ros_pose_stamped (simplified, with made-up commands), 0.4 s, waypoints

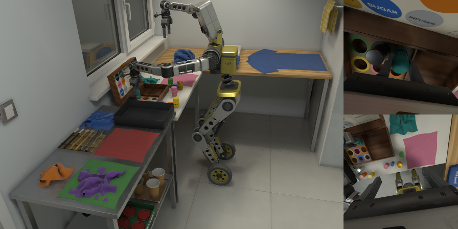R 403 0 434, 0 0 -100, 0 -100 0, 110. L 573 299 80, 0 0 -100, 0 -100 0, 41. Base. Camera -242 2148 959, 25 -84 -48, -96 -26 -5
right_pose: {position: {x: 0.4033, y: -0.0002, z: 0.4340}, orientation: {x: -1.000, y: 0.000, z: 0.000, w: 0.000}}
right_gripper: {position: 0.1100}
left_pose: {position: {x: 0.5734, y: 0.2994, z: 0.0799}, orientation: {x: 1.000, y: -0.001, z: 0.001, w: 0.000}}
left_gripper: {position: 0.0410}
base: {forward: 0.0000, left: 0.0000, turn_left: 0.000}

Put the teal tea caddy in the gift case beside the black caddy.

left_pose: {position: {x: 0.5732, y: 0.2995, z: 0.0706}, orientation: {x: 1.000, y: -0.001, z: 0.001, w: 0.000}}
left_gripper: {position: 0.0320}
base: {forward: -0.0002, left: 0.0000, turn_left: 0.000}
